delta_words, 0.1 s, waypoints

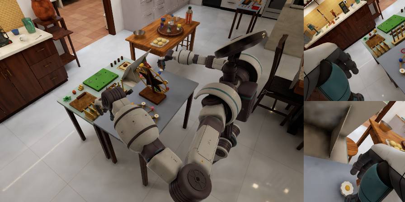R 92 1223 1750, -2 100 3, -50 -3 86, 51, tips 22 22 153, 34 94 155, 9 94 154. L -255 753 640, -3 100 2, 79 4 -62, 50, tips 21 -23 153, 34 -93 155, 9 -93 155. Base. Camera 2085, -1 71 70, 100 2 0

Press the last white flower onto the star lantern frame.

R left 3 down 28 away 1 tipaway 0 open 1t500500500 L left 1 down 1 tipaway 0 open 1t500500500i500500500m500500500 B500500500
